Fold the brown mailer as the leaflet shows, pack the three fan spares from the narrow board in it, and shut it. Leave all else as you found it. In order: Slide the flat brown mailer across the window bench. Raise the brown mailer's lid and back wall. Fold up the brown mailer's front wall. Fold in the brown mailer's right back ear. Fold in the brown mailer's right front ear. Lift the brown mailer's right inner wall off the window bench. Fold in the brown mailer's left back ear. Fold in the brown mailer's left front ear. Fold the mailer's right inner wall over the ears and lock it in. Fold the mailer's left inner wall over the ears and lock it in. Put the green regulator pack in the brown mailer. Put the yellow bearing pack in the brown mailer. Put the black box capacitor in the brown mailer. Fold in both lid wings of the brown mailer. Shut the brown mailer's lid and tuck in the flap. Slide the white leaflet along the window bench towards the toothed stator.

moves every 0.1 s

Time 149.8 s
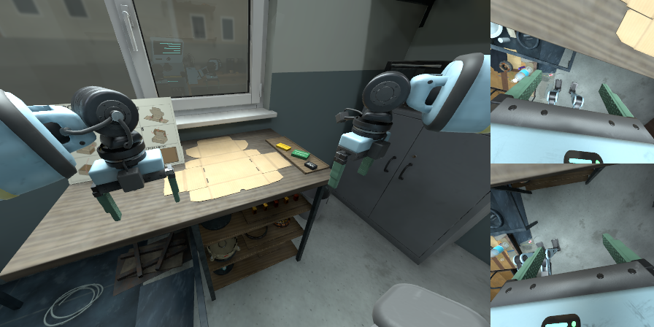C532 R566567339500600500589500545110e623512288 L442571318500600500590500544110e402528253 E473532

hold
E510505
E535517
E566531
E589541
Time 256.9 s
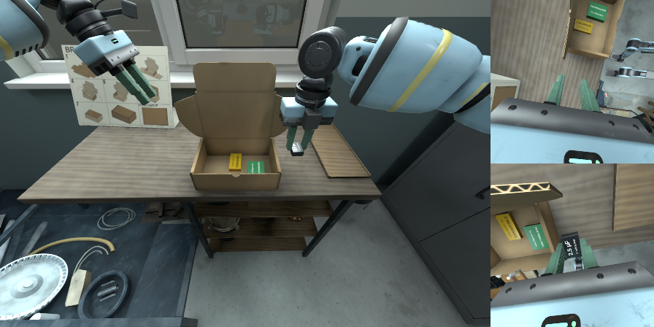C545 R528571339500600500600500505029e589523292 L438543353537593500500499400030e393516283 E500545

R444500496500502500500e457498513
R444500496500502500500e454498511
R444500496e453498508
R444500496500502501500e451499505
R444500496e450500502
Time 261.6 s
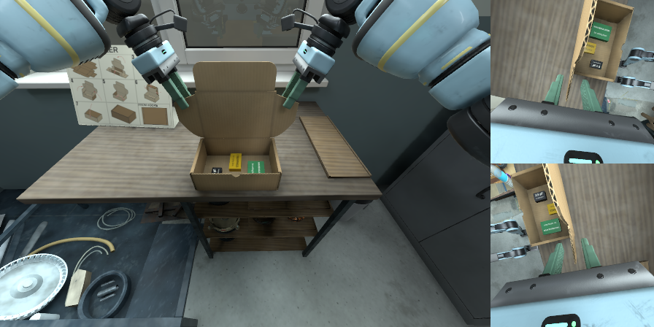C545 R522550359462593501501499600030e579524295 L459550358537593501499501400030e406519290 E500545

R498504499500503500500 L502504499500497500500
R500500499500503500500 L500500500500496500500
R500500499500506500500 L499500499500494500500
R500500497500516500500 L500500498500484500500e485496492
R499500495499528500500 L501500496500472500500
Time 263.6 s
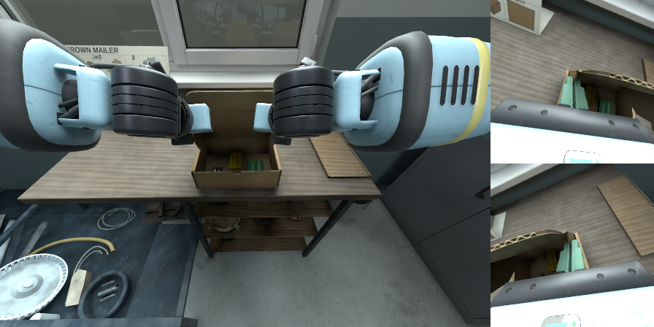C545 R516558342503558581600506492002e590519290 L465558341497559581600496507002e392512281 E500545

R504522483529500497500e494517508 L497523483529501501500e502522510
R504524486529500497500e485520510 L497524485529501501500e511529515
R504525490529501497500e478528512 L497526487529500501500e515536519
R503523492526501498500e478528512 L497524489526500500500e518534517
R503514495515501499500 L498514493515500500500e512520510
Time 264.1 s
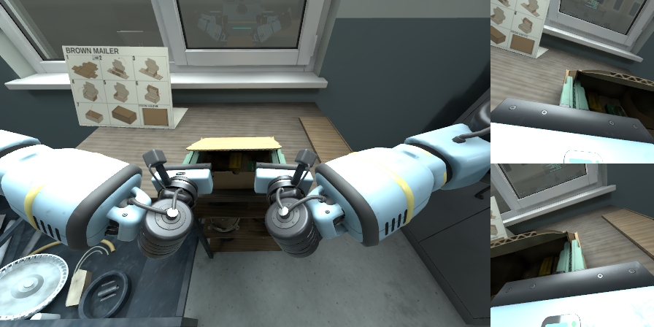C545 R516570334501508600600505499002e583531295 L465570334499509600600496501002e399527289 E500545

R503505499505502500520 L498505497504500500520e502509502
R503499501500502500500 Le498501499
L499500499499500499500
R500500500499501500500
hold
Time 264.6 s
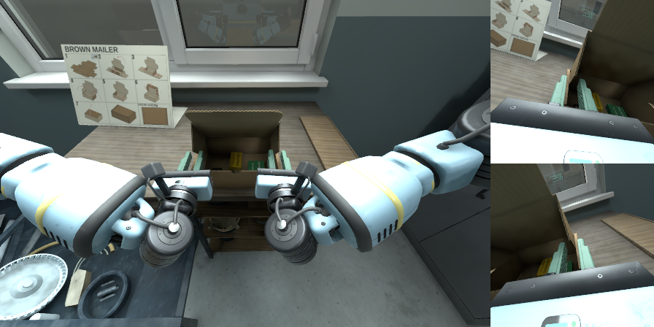C545 R517570334502505600600505497022e582532295 L464570333499505600600495501022e399528290 E500545

hold
hold
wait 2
R500499489 L495500488498500499500
R502497480499499499500 L490500478494501498518
R507494483496493497500e519486493 L482498485484505494500e460486474
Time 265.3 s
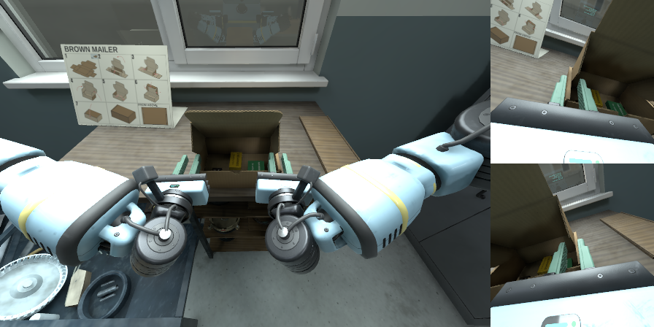C545 R517570329502506600600505498022e582532295 L462571328500510600600494501029e396528288 E500545

R512491491492486494500e538472483 L475497498476508489500e438476454
R515490496490483492500e552470473 L475495502472509487500e436480442
R516491500490483492500e559481465 L482495500472509487500e446494445
R516492504490483492500e562491459 L488493500474508488500
R515492506490482493500e557497455 L491493500475508488500
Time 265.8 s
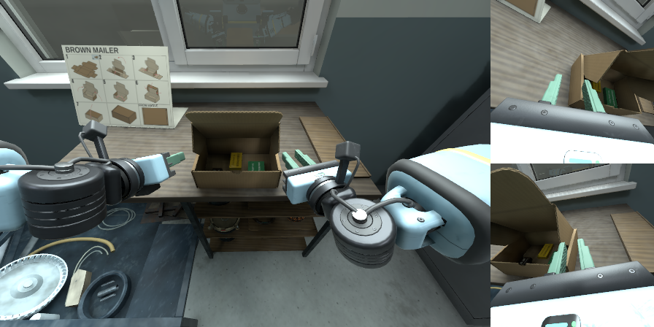C544 R525566328476523594596493526022e609521280 L451568328520552583596472495040e368521262 E500545

R513492506490482493500e547499457 L494492499477508486500e483500472
R512492506490483493500e536498461 L495492499478507485500e486508480
R511495506490484493500e527498467 L495494499478506486500e491513489
R509495506492485494500e516492475 L498492499480505486500e494512495
R506496506493486495500e506485484 L501493499483504487500e497512499
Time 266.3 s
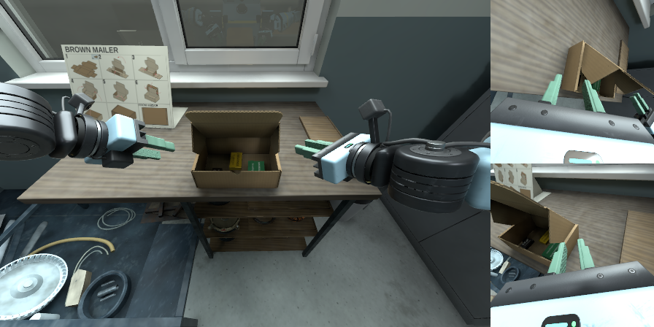C545 R531562331454543577582489556022e626520261 L449564327545571554585447501040e361525253 E500545

R503498506493487495500 L501494499485503487500e499511501
R503498507493488495500 L501494499486503487500e499511501
R503498507493489495478e490470496 L501493499486503488500e500513504
R503498507494490495500e490478500 L502493499487502488500e501513505
R501500508494490495500e492489504 L503494499489501489500e501512504
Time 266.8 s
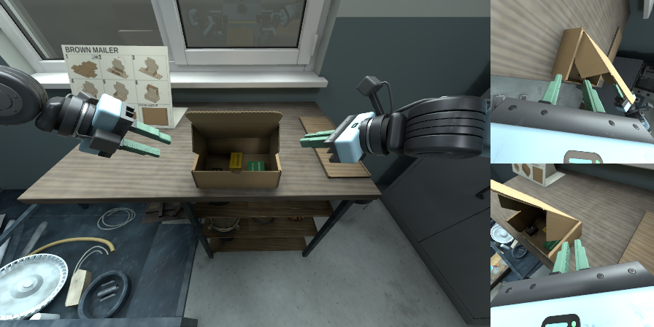C545 R533562335443557560567490573004e624507258 L450561327564570532570430513040e361531254 E500545

R500501508495491496500 L504494500490501489500e500510503
R500501507495491496500 L504494500490501489500
R500500507495491496500 L503493500490501489500
R499500507495491496500 L503493500491501489500
R499502510493488494500e496521518 L504492500488501486500
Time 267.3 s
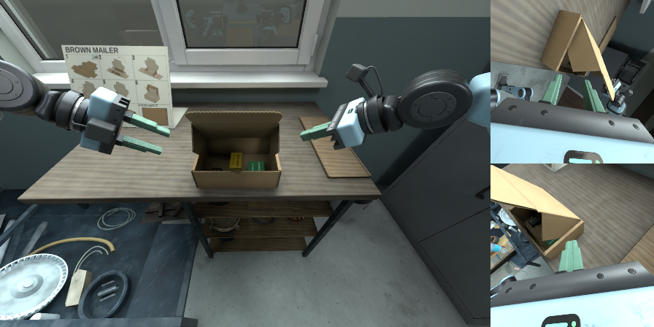C545 R533562339440565546555492583000e621510263 L451557327576561520557421525040e361535256 E500545

R498503516490481491500e486528531 L507486501481500478500
R498504520487477490500 L509483502476500473500
R497503520487478491500 L508482503476500473500e505523508
R497501518489479491500 L507482502478500474500e506530507
R499501517490481492500 L506484501480500476500e507533506
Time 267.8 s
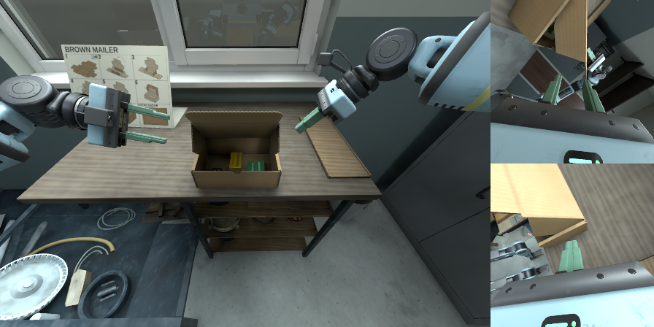C545 R532563349442582505518506598000e606518281 L455548327597524502518421558040e364545260 E500545

R500501516491483493500 L505486502483500479500e507531504
R500502512493487494500 L504489502486500483500e506525503
R500501506496493496500 L502493501492500491500e504514502
R501500502 L501498500498500497500
hold
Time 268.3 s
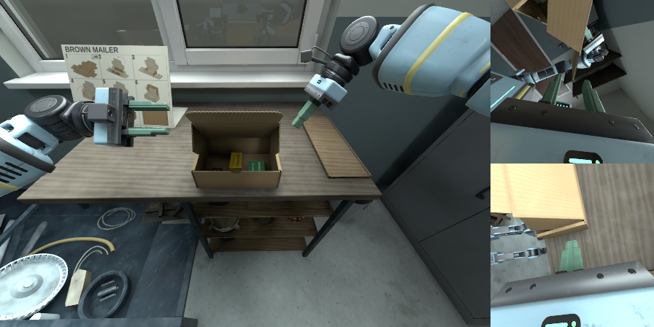C545 R532563354450585485500517599000e589520290 L457543328600500499501432574040e367556261 E500545

hold
L500500500
L500500500500500500496
L510499501499500500500
L524497503498500500494e512510513
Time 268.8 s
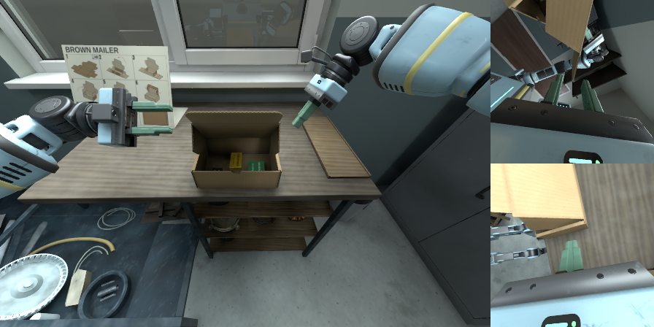C545 R532563354450586486500516599000e589520291 L458543329600500500500432574036e367556262 E500545

L530497503498501500500e516514516
L526499502498500500470e515514513
L516500500501500500500e510511507
L506501499503500500500e505509502
L501501499503500500500e502507500
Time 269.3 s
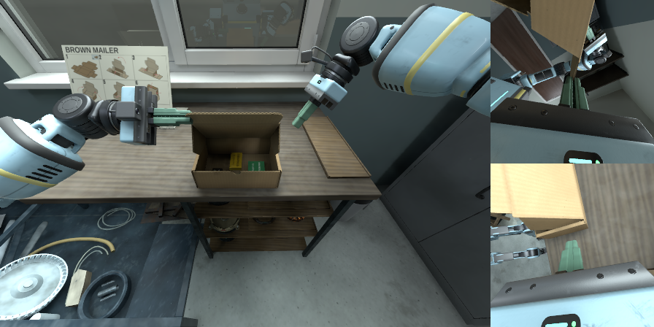C545 R532563354450586486500516599000e589520291 L469542329600500499501432573002e373562268 E500545

L500501499503500500500e502507499
R495500500 L500506495510500500500e503514496
R488500500 L500512491518500500500e503521492
R483500500 L500517488522500500500
R483500500 L500518488523500500500
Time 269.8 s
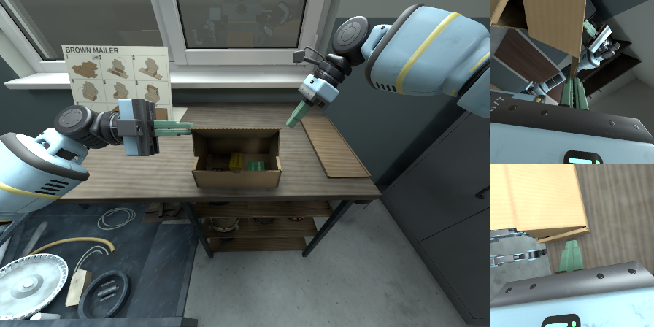C545 R526563354450586486500516599000e587520291 L469548325600500499501415553002e374570265 E500545

R484500500500501500500 L500518488524500500500
R483500500 L500517488524500500500
R467501498 L500515491525500500500
R446502497e467499509 L499512496527500499500
R437509496e461502509 L500510499529501499500
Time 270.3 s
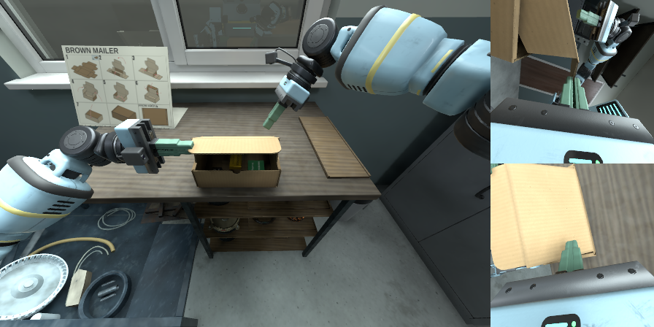C545 R511564353450586486501516599000e577520294 L469555320600500499500401514002e374579259 E500545

R443517497e463507508 L500510500529500500500
R464516498e476507505 L500510501530500500500
R485506499 L500511502532500500500
L501510504534500500500e510513500
L502510505534501500500e511512502
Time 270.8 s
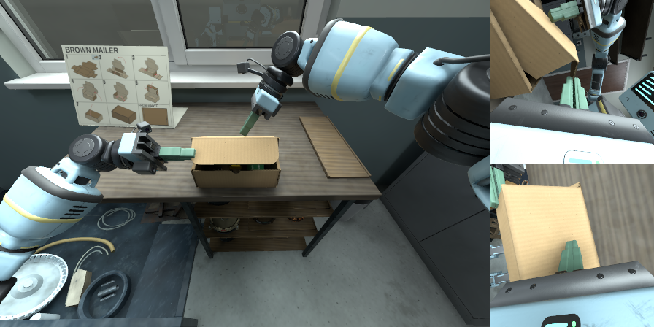C545 R494569352450586487501516599000e566522296 L469561322600501499501412453002e379586258 E500545

L501509506534501499500e513513503
L501509507534500499500e514513503
L502507509534500500500
L502506509533500500500
L501504507524500500500
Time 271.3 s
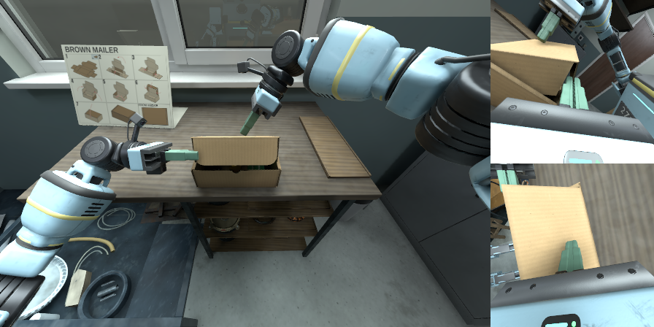C545 R495568352450586487501516599000e567522296 L469566326600501500500454411002e386592259 E500545

R500501500 L501501503511500499510
L501498498496500500500
L501496495483500500500
L500496494477500500500
L500495493476500500518
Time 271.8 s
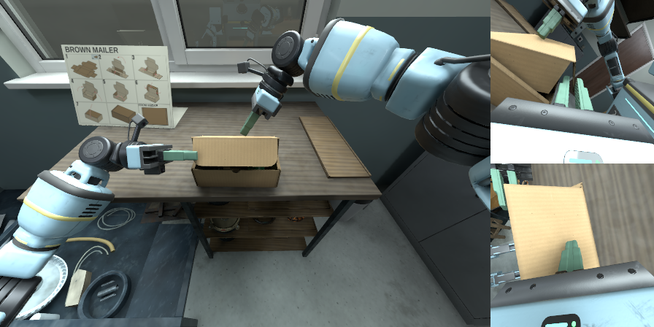C545 R495569352450586487501516599000e567522296 L469564324600500499500440420012e385591259 E500545

L499494494476500500500e488490498
L498493495475500500500e488488499
L498492496475500500500e489489499
L498491496476500500500e490489499
L487490495478500503500
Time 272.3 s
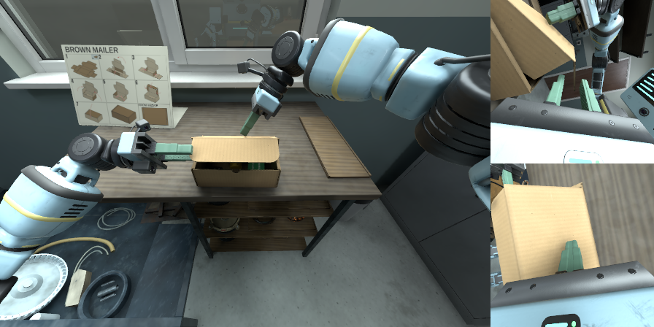C545 R495569352450586486501516599000e567522296 L468560321600501499501409458030e379586258 E500545

L473490492479500507500
L476489485482499517500
L492489475486499528500
L505490472488500534500
L510493474488500535500
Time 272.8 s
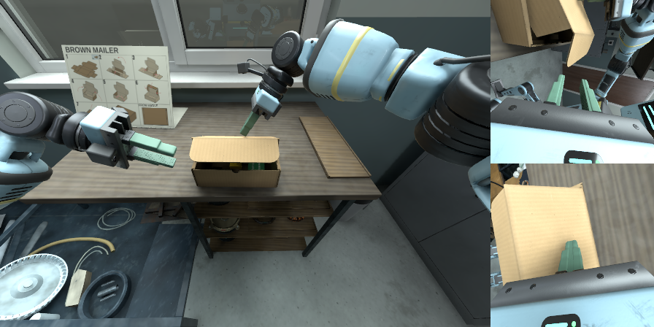C545 R494569352450586487501516599000e567522296 L462555311590543495542411486030e367566258 E500545

L515496480487500536500
L522499485487499536470
L528502490488499536500
L531504494488500536500e557459552
L536505498488500534500e565460546
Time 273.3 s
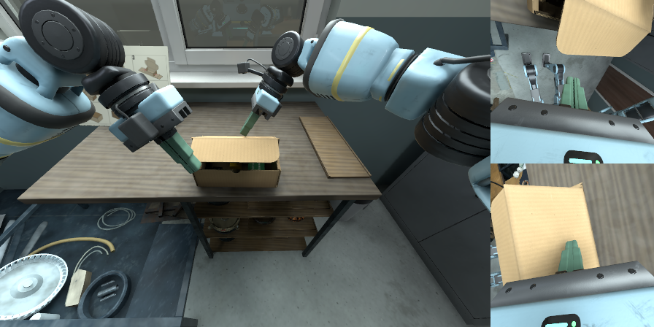C545 R495569352450586486501516599000e567522296 L476555304544588480590456502000e386545283 E500545

L540505501490500530500e569464537
L536505503493500520500e553469522
L528504506e534481511
L516503506500499501500e515493504
hold
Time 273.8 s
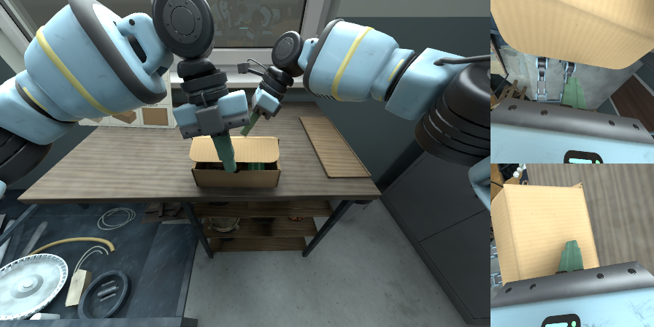C545 R495569352450586486501516599000e567522296 L490558306522594472598479506000e410532294 E500545

hold
L500500500
hold
L500503503499501500500
L500507508498501500500
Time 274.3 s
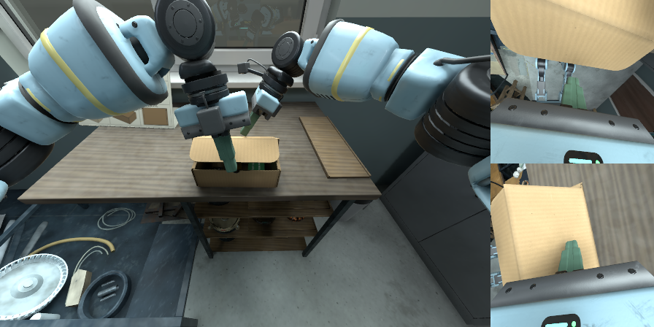C545 R495569352450586487501516599000e567522296 L490559308522593472598479505000e411532295 E500545

R500501500 L499513512
L499518514
R500502499 L500522514503501500500
L501523514508500500500
L501522517515500500500
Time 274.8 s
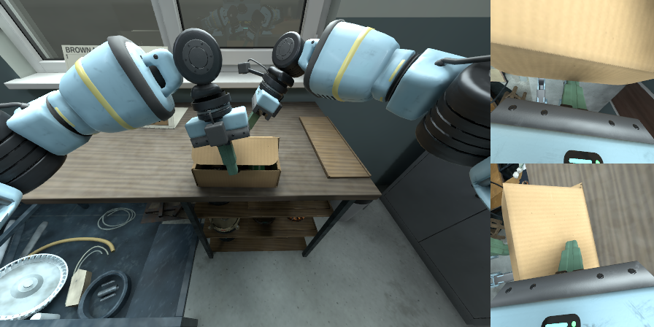C545 R495569352450586487501516599000e567522296 L490569315522595478598479504000e411537295 E500545

L500520522522500499500
R500503499 L500511526524500499500
R500504498 L500501529522500500500
R500506497499500500500 L500496523517499500500
R500510494 L500496512513499499500e492493497
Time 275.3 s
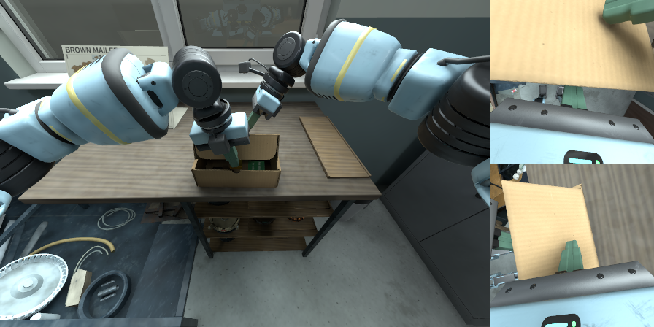C545 R495569352449585487502516599000e568522296 L490573326522597513597478495000e408537294 E500545

R499512493499500499500 L500498504511500500500
R499512494 L499499500510500500500
R499510496 L499501499509500500500
R499511495 L499501498509500500500
R499509496 L500500499507499500500
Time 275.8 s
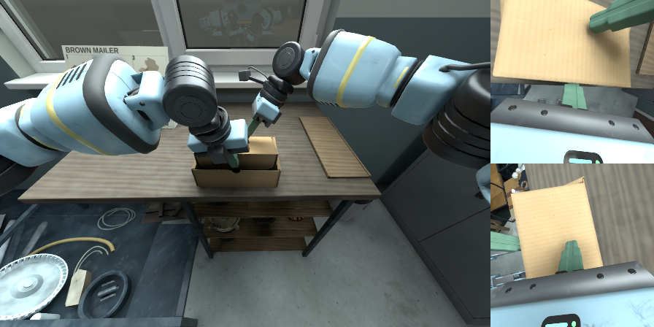C545 R495572350449585488502516599000e570523296 L490573326523593528597479491000e404536293 E500545

L500500500
hold
hold
R499508496 L499499500501500499500
R499511495 L499498498
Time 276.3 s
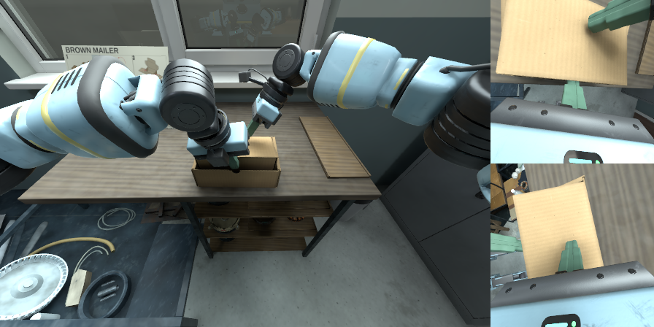C545 R495573350449585488502515599000e571523296 L490573324523592531597479491000e403536292 E500545

R499513495 L499498498502500500500
R499514495 L497497497501499500540
R499514495 L486489487499499500540
R499513496 L472480476496500500540
R499507498 L458479475496500500538
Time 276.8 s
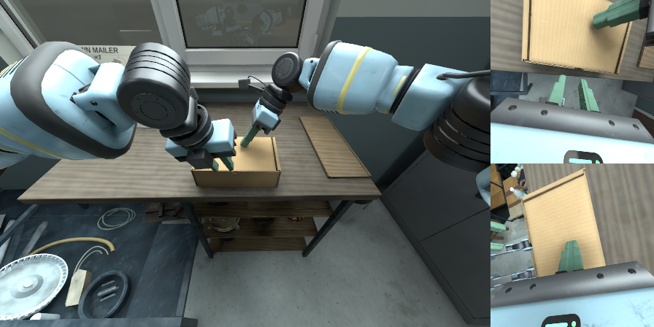C545 R495577349449585488502515599000e572525296 L482567317523593529597478491034e397534289 E500545

R499506498 L448482483497500500500e456492473
L443484488497500501500
L444484489497500501500
L454488490497500500500
L466492492
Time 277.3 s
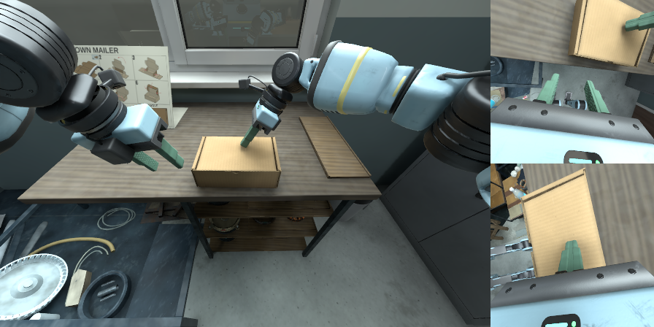C545 R495577349449585488502515599000e572525296 L455559310523594526597478492050e375532273 E500545

L482496496
hold
hold
hold
R499493498e498493499
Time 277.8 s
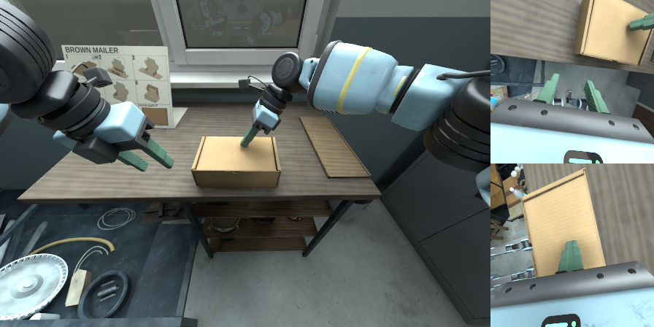C545 R495577349450585487502516599000e572525296 L453558310523594525597478493050e372532270 E500545

R502479496499499499540e501486496
R515468490500500500540e517480493
R532467483500500500540e536479487
R543473478500500500531e546483483
R547479476e549487479
